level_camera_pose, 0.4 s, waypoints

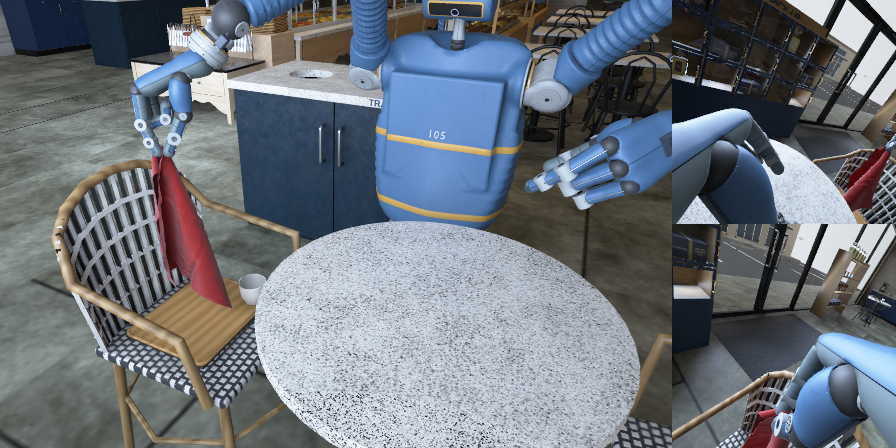R -381 356 1011, -6 98 -20, -100 -7 -5, 0, tips 27 65 197, 30 88 199, 11 72 101, -19 69 90. L 389 327 801, -66 57 49, 59 0 80, 54, tips 27 -20 198, 27 -130 200, 11 -70 120, -18 -65 107. Camera 1345, 0 48 88, 100 -1 0
R405589503494598480400493495000t500500500i500500500m500500500r500500500 L597582450434557549559500580054t500500500i500500500m500500500r500500500

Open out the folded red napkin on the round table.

R414559503494599484404489474000t501521492i503480492 L597582450434557549559500581054
